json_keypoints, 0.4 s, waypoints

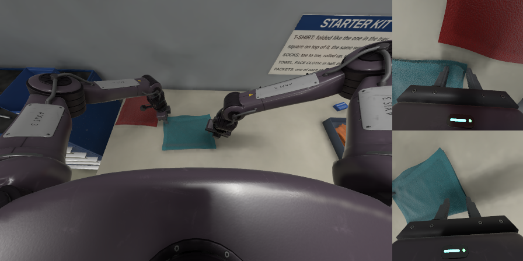R 418 -94 93, 24 9 -97, -28 -95 -15, 39. L 551 184 20, 5 -3 -100, 99 10 5, 42. Base. Head 0 63. Camera 119 0 711, 45 0 -89, 0 -100 0
{"right": {"points": [389.4, -104.2, 208.9, 426.3, -65.5, 97.4, 409.6, -121.9, 88.2]}, "left": {"points": [544.3, 188.1, 139.9, 581.7, 187.1, 21.8, 520.0, 181.1, 18.6]}, "base": [0.0, 0.0, 0.000], "head": [-0.001, 1.100]}

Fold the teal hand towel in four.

{"right": {"points": [365.6, -108.5, 201.5, 402.0, -68.4, 90.4, 399.0, -127.5, 84.0]}, "left": {"points": [563.5, 192.5, 144.4, 601.2, 191.6, 26.4, 539.8, 185.7, 23.0]}, "base": [0.2, 0.0, 0.000], "head": [0.001, 1.099]}
